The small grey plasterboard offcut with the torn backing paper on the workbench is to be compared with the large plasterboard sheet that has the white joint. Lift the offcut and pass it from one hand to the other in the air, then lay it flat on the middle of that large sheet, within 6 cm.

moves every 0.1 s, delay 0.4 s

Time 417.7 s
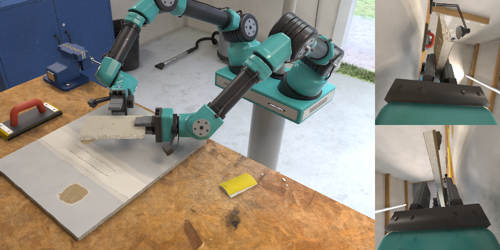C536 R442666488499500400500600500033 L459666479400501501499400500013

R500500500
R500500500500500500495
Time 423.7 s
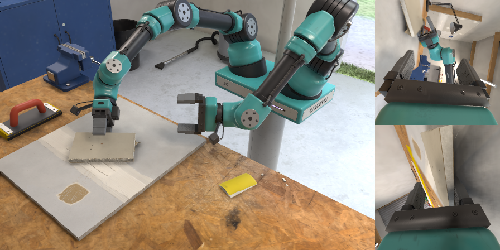C536 R433675474500558418501582558060 L492655478400500501500400500093

R500500513 L500500500
R500498512
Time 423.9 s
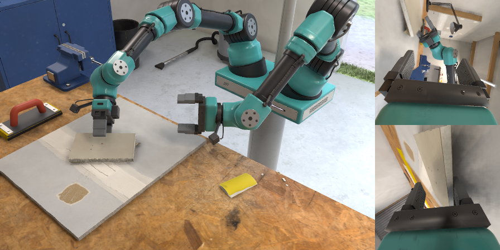C536 R433676475499565424501576565060 L492655478400500501500400500093

R500497509
hold
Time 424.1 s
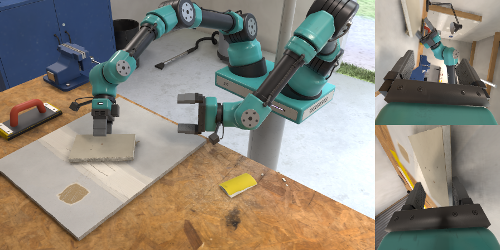C536 R433676477499570429501571570060 L492655478400500501500400500093

R500499501
hold
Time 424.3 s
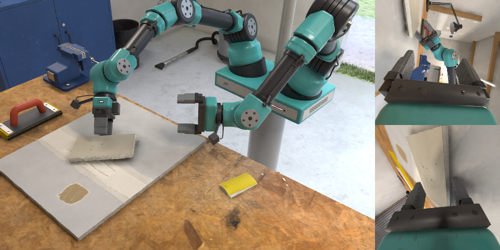C536 R433676481499570429501571570060 L492655478400500501500400500093

hold
R500497504
